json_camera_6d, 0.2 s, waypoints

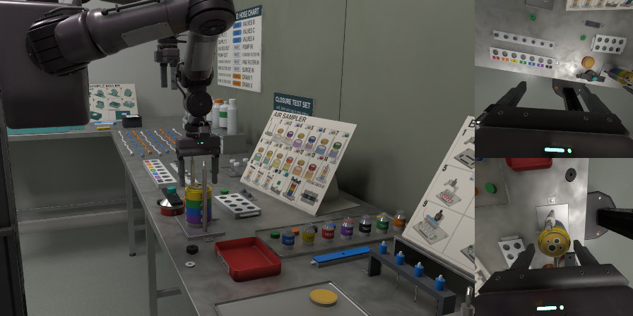R -104 60 1138, -1 97 22, -94 7 -34, 78. L -233 -249 1443, -1 97 23, 43 21 -88, 110. Base. Camera 454, 1 -97 -23
{"right": {"position": [-0.104, 0.060, 1.138], "rotation": [0.351, 0.212, -0.912, -0.936, 0.073, -0.343], "gripper": 0.078}, "left": {"position": [-0.233, -0.249, 1.443], "rotation": [0.905, -0.089, 0.416, 0.426, 0.208, -0.881], "gripper": 0.110}, "base": [0.000, 0.000, 0.000]}

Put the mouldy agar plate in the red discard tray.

{"right": {"position": [-0.105, 0.065, 1.139], "rotation": [0.351, 0.215, -0.911, -0.936, 0.079, -0.342], "gripper": 0.077}, "left": {"position": [-0.233, -0.249, 1.443], "rotation": [0.905, -0.090, 0.416, 0.426, 0.208, -0.881], "gripper": 0.110}, "base": [0.000, 0.000, 0.000]}
